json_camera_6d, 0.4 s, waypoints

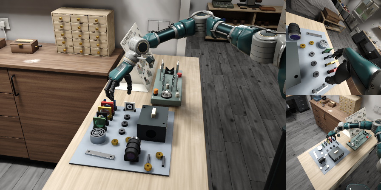R -97 -2 1151, -3 88 48, -80 27 -53, 74, tips 14 2 124, 24 91 125, 7 91 125, -10 40 66, -21 39 60. Base. Camera 695, 2 -87 -49
{"arm": {"position": [-0.097, -0.002, 1.151], "rotation": [0.594, 0.399, -0.698, -0.804, 0.265, -0.533], "gripper": 0.074, "thumb": [0.014, 0.002, 0.124], "index": [0.024, 0.091, 0.125], "middle": [0.007, 0.091, 0.125], "ring": [-0.010, 0.040, 0.066], "little": [-0.021, 0.039, 0.060]}, "base": [0.000, 0.000, 0.000]}

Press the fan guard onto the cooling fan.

{"arm": {"position": [-0.174, 0.092, 1.039], "rotation": [0.394, 0.451, -0.801, -0.919, 0.168, -0.358], "gripper": 0.074, "thumb": [0.015, 0.003, 0.124], "index": [0.024, 0.092, 0.125], "middle": [0.007, 0.091, 0.125], "ring": [-0.010, 0.040, 0.066], "little": [-0.021, 0.039, 0.060]}, "base": [0.000, 0.000, 0.000]}
